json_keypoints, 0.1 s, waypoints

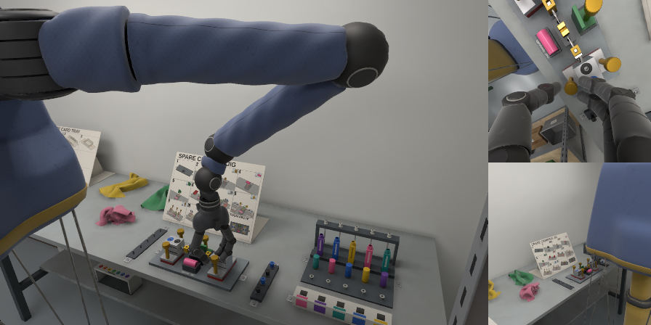R 406 -343 900, 0 1 -100, 82 -58 -1, 28, tips 0 -26 177, 15 25 178, -15 24 178. Base. Camera -276 -783 1543, 83 40 -38, 42 -91 -3
{"arm": {"points": [406.1, -343.7, 1019.9, 386.1, -329.1, 900.0, 425.5, -356.9, 899.8], "thumb": [0.0, -26.2, 176.7], "index": [15.2, 24.7, 178.1], "middle": [-15.2, 24.5, 177.6]}, "base": [0.0, 0.0, 0.000]}

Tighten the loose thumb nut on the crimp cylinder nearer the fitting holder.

{"arm": {"points": [405.9, -343.2, 1020.4, 385.7, -328.0, 900.5, 425.3, -356.7, 900.2], "thumb": [0.0, -26.0, 176.7], "index": [15.2, 24.5, 178.1], "middle": [-15.2, 24.6, 177.5]}}
